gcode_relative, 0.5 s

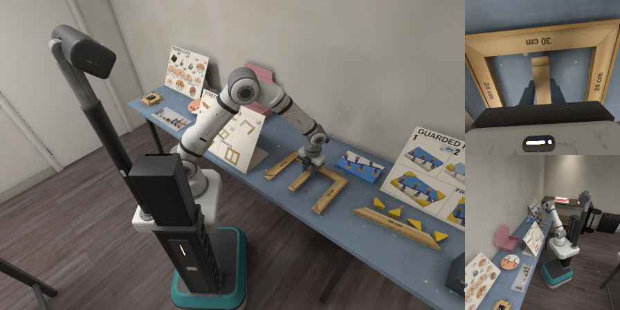R 142 -537 904, 0 -1 -100, -69 -72 1, 29. Base. Camera -620 -291 1758, 72 9 -69, 5 -100 -7

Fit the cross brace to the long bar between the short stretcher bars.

G91 G1 X0.0 Y0.1 Z-18.1 A0.0 B0.0 C0.0 S14.7
